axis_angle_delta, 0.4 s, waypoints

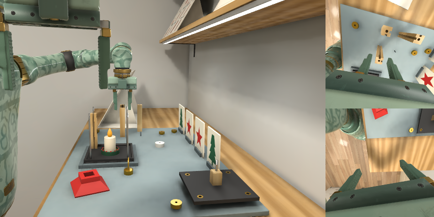R 362 -301 292, -1 1 -100, 98 18 -1, 110. L 454 354 136, 0 0 -100, 100 -1 0, 43. Base. Camera 447 -678 322, 16 97 -18, 99 -16 2

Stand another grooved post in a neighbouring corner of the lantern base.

right position: 0.0 0.0 0.0
left position: 0.0 0.1 -3.5; rotation: 0.01 -0.88 -0.48 0.2
base: 0.0 -0.1 0.0
